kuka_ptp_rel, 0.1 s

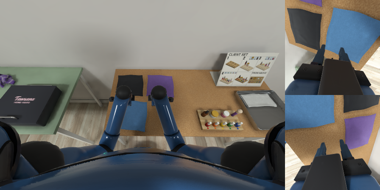R joints -23 4 121 -7 -109 -70, 465 -81 162, 31 0 -95, 95 -1 31, 47. L joints -21 4 122 -7 -108 -73, 467 95 162, 31 0 -95, -95 1 -31, 47. Torso joints 715. Base. Head 0 58. Camera 99 1 827, 53 0 -85, 0 -100 0

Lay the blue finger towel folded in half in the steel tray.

R: PTP_REL {A1 0.03, A2 -0.04, A3 0.06, A4 0.02, A5 0.00, A6 -0.02}
L: PTP_REL {A1 -0.05, A2 -0.01, A3 0.03, A4 -0.03, A5 -0.02, A6 0.03}
SET_base({forward 0.0, left 9.0, turn_left 0.01})
